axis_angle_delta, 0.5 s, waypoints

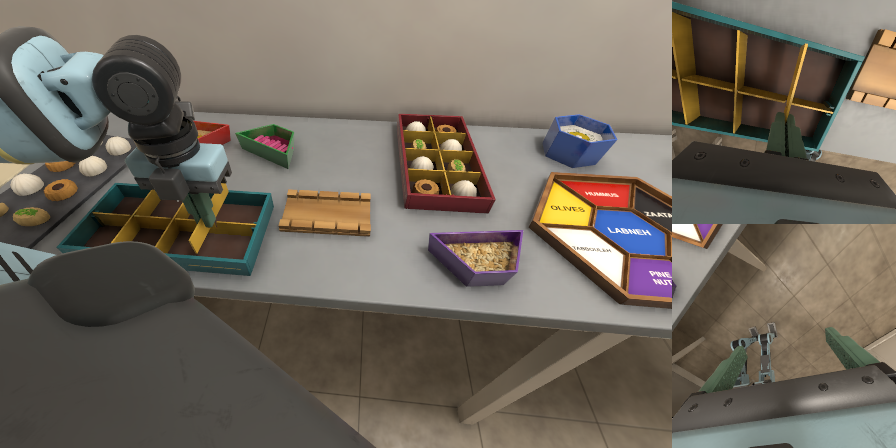R 396 -345 274, 0 0 -100, 0 -100 0, 110. L 339 401 63, 0 -1 -100, 50 -86 0, 2. Base. Camera 193 46 405, 55 39 -74, 58 -81 0

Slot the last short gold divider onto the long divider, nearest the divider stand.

right position: 0.0 0.0 0.0
left position: 0.0 0.0 -1.3; gripper: 0.0
